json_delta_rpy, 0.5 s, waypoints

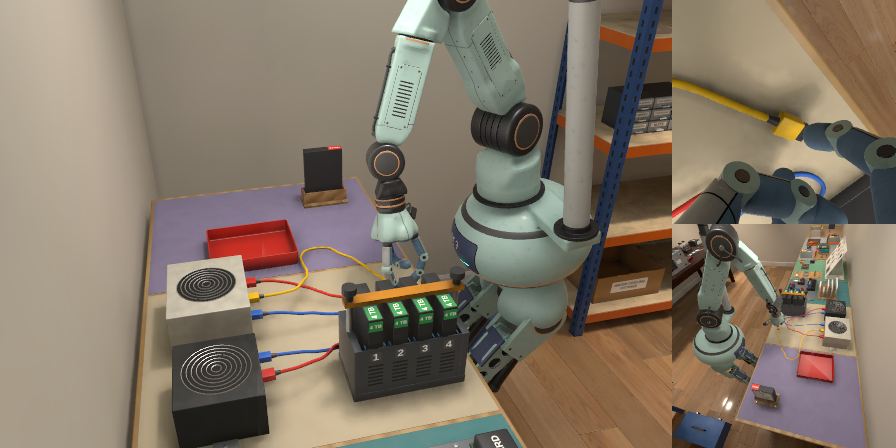R 268 195 46, -9 26 -96, -31 91 27, 36, tips 0 28 103, 21 12 146, -21 12 147. Base. Camera 602 1166 757, -18 -85 -49, -98 21 -2

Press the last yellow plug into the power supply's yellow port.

{"arm": {"position": {"x": -2.0, "y": -2.8, "z": -33.2}, "rotation": {"roll": 0.0, "pitch": -0.1, "yaw": -0.4}, "thumb": {"thumb_x": 0.0, "thumb_y": 0.1, "thumb_z": -0.1}, "index": {"index_x": 0.2, "index_y": -0.7, "index_z": -0.3}, "middle": {"middle_x": -0.2, "middle_y": 0.2, "middle_z": 0.1}}, "base": {"forward": 0.0, "left": 0.1, "turn_left": 0.0}}
